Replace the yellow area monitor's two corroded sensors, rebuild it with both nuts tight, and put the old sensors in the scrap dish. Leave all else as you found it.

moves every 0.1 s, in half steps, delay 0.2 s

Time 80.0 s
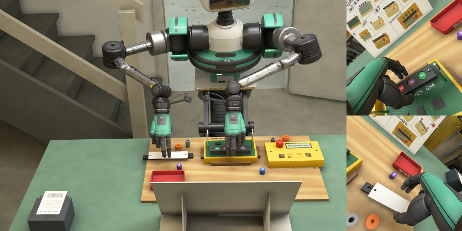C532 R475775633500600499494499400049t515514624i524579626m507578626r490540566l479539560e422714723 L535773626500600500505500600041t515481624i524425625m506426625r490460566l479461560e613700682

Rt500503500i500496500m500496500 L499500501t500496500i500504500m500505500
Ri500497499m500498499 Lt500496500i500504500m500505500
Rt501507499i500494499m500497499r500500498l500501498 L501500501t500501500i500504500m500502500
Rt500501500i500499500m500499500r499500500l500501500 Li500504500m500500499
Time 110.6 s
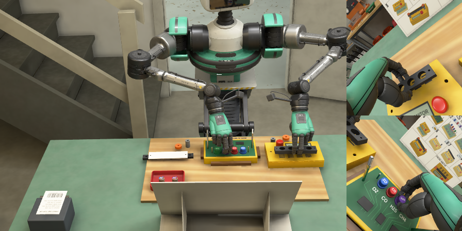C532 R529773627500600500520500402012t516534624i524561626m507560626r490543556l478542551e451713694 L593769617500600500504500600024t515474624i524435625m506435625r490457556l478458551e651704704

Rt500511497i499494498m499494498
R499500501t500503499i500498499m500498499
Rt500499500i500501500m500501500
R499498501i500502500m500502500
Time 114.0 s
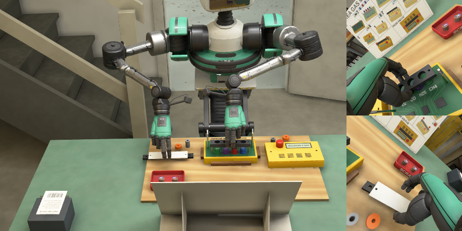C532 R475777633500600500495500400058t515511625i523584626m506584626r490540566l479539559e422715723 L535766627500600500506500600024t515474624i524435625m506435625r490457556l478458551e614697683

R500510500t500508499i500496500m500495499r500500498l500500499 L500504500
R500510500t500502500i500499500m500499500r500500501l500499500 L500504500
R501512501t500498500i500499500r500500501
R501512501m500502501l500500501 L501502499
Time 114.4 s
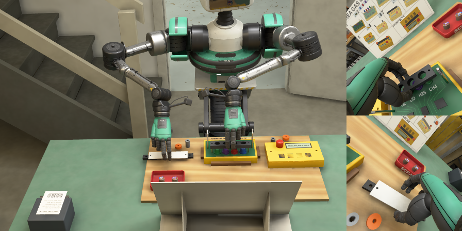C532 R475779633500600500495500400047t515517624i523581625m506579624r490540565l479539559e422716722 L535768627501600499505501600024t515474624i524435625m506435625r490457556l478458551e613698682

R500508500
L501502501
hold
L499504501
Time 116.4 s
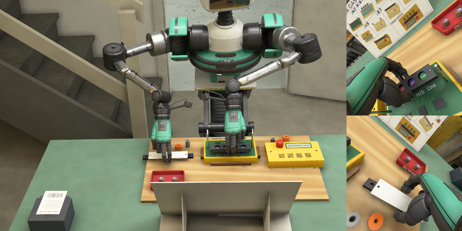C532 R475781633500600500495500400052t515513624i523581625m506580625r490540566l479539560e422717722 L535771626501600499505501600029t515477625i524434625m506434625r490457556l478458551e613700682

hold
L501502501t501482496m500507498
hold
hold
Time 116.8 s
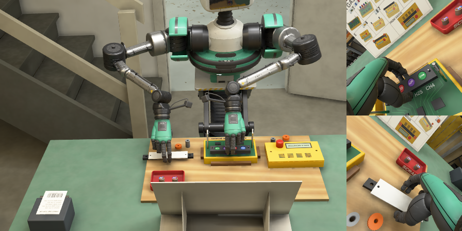C532 R475781633500600500495500400052t515513624i523581625m506580625r490540566l479539560e422717722 L535773626501600499505501600029t515477625i524434625m506433625r490457556l478458551e613701682

Rt500505500i500495500m500495500 Lt500491498i499504499m500504498
L500500500t500501500i500501500m500501500
Rt500505500i500495500m500495500 Li500499500m500499500
Rt500504500i500495500m500495500 L500498500t500502500i500499500m500499500
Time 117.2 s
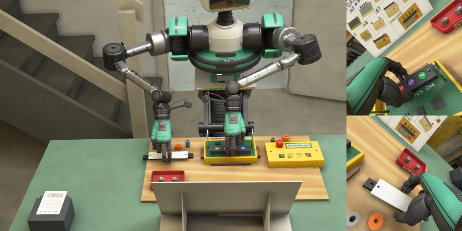C532 R475781633500600500495500400047t515516624i523578625m506578625r490540566l479539560e422717722 L535773626501600499505501600030t515477625i524433625m507433625r490457556l478458551e613701682

Rt500504500i500495500m500495500 L501496501t500502500i500498500m500498500
Rt500499500i500495500m500498500 L501494501t500502500i500497500m500497500
Rt500503500i500499500 L500482500t500507500i500492500m500491500r500501502l500501503
Rt501511498i500497499m500496498r500500498l500500498 L500466500t500505500i500492500r500502506e501482504
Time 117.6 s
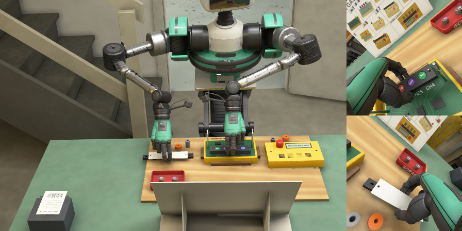C532 R475781633500600500495500400039t515518625i523573625m506573626r490540566l479539560e422717722 L535773626501600499505501600035t515480625i524431625m507431625r490457556l478458551e613701682

Rt501518497i499495499m500493498r500500497l501500497 L508438500r500501505l501502506e510468510
R499498501t501518496i499493498m500492497r500500497 L524416502l500501503e524458519
R499490501t501518496i499491498m500491497r500500497l501501497 L559414498r500500502l500500503
R501476501r500500497 L595428497r500500502l500500502
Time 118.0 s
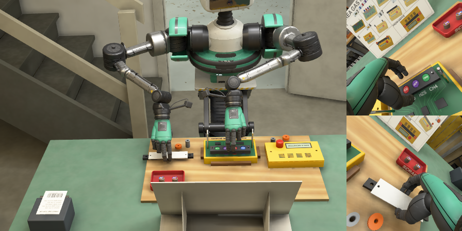C532 R475781633500600500495500400037t515520624i523573625m507573625r490540564l479539558e422716722 L536763626501600499505501600048t515485625i524423625m507422625r490459561l478460556e616694684

R504448501r500500497l500500498 L620462497503500500500t500499500r500500502
R504414499m499491498r500500497l500500498 L630486493r500500502l501500501e596506552
R516396499 L632508494l501500501e593516558
R534392498r500501497l500501498 L627522496501498501500e586528559
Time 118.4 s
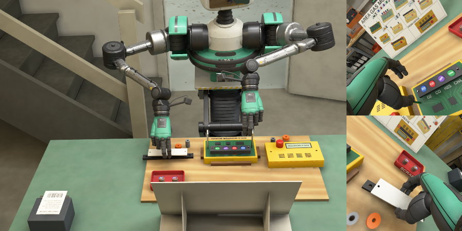C532 R475773633500600500495500400037t515520624i523572625m507572625r490540560l479540555e422713723 L557751626501600499505501600048t515485625i524422625m507422625r490459564l478460558e636693694

R572412494e530462454 L620536494r500501501l500501501e573536552
R608444490e550464431 L608550496e557536547
R625464487501500501500r499501499l500501498e567468420 L581564497r500501501e536530534
R627472487e574478422 L552568496
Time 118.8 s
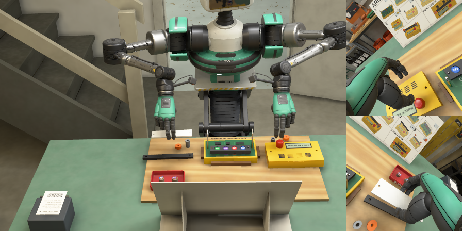C532 R486753632500600500495500400037t515521624i523572625m506572625r490541557l479541552e428706714 L584756625500600500504500600048t515485625i524422625m507422625r490459565l478461559e652700705

R626474486e584476426 L527554496
R625478487r500501499e593476432 L510538499
R622486490 L501516501
R612504491500500500500 L500506503
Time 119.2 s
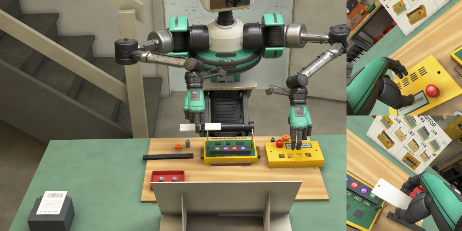C532 R513747629499600500494500400037t515521624i523572625m506572625r490542557l478542551e446701698 L594769624500600500504500600048t515485625i524422625m507422625r490460566l478461559e654704708

R575538494
R535568496
R509582497e510530490
R500578500e501526496
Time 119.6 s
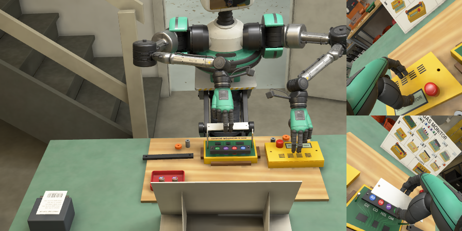C532 R533752627499600501494500400037t515521624i523572625m506572625r490542556l478542551e459704690 L594771624500600500504500600048t515485625i524422625m507422625r490460566l478461559e655704708

R499558501
R499538501
R500518500
hold
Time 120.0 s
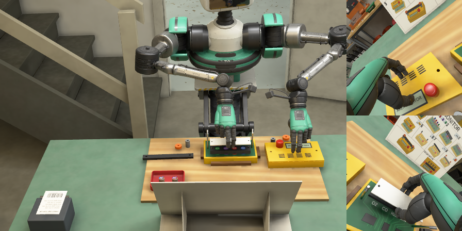C532 R534766626499600500495500400037t515521624i523572625m506572625r490542556l478542551e459708690 L594771624500600500504500600048t515485625i524422625m507422625r490460566l478461559e654704708

hold
R499498501500502500500
hold
hold
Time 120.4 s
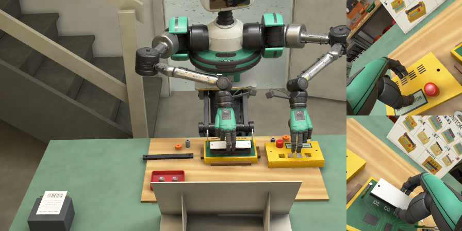C532 R534768626499600500494500400037t515521624i523572625m506572625r490542556l478542551e459709690 L594771624500600500504500600048t515485625i524422625m507422625r490460566l478461559e654704708

Li500499500
Lt500506501i500491500m499496500r500500501
Lt500523499i499474496m499482499r500498514l501501505
Lt498538492i498461489m499468494r497475542l499493530
Lt500541483i497464486m498462488r496434544l495459545
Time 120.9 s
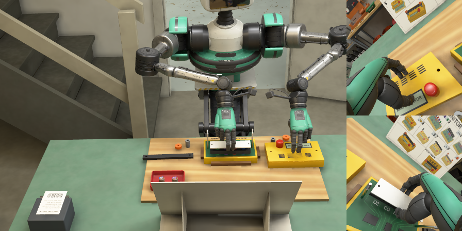C532 R533768626499600500494500400037t515521624i523572625m506572625r490542556l478542551e460709690 L594771624500600500504500600056t515489625i524416625m506419625r490460567l478461560e654704708

R500500500 Lt500529483i498474486m498468486r498420522l489422523
Lt500514489m499480488l492424492
Lt501506494r501471490l496458480
Lt501502497r501487493l500487487
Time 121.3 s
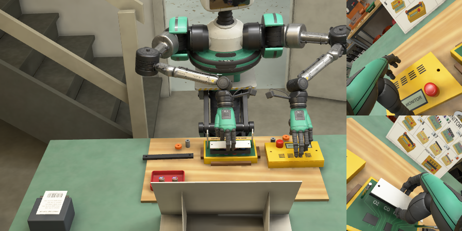C532 R533768626499600500494500400037t515521624i523572625m506572625r490542556l478542551e460709690 L594771624500600500504500600096t515532611i521373610m504376612r487389613l470402603e654704708

L500500500t501497503i500504503m500502503r500499501l502501501
R501502501 L500504500t500496504i500506505m500504505
R500506503501498501500 L500508500t500496504i500506505m500504504r500504504l501501502
R499506501 L500510500i500501500m500501500r500502502l501501501
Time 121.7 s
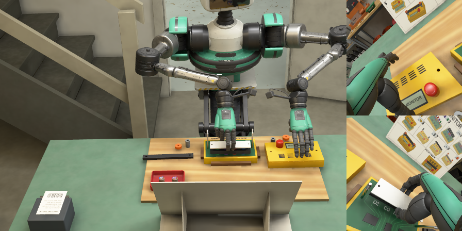C532 R533768626499600500494500400037t515521624i523572625m506572625r490542556l478542551e460709690 L594771624500600500504500600096t515534609i521373609m504371610r487373607l470378587e654704708

R499504499 L500510500t500495503i500502501m500502500
R500504497 L500512500t500498501i499500500m500501500
L499512501t500498501i500503502m500502501
R500502500 L499510501t500494503i500505503m500503502
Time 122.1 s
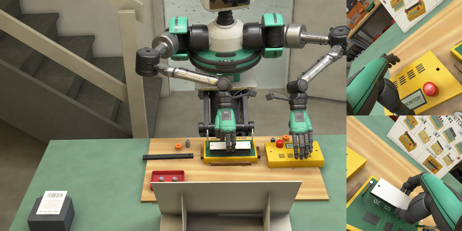C532 R533769626499600501494501400037t515521624i523572625m506572625r490542556l478542551e460710689 L594773624500600500504500600096t515529612i521377612m504375612r487376610l471381591e654705707

R500502500 L500510500t500490506i500507504m500504502
R499502501 L500510500t500503498i500498499m500500501
R500502503 L500510500t500504498i500498499
R500502503 L500510500500498500500t500506496i500496497
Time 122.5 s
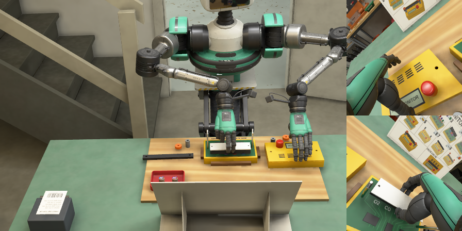C532 R533770626499600501495501400037t515521624i523572625m506572625r490542556l478542551e460710689 L594776624500600500504500600096t515522617i521382616m504378614r487376610l471382591e654706707

R500502503 L500512500i500498499
R501502501 L500512500
R501502499 L500510500t500501500
R500504500 L500510500
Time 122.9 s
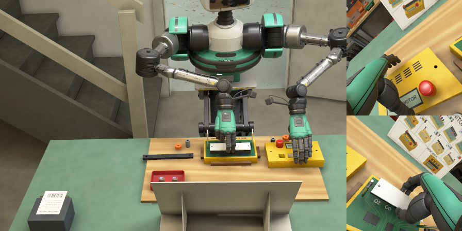C532 R533770627499600501494501400037t515521624i523572625m506573625r490542556l478542551e460710689 L593778624500600500503500600096t515529612i521377613m504376614r487376610l471381591e654707706

R499504501 L500510500
hold
R500500500t500517496r500501500
hold
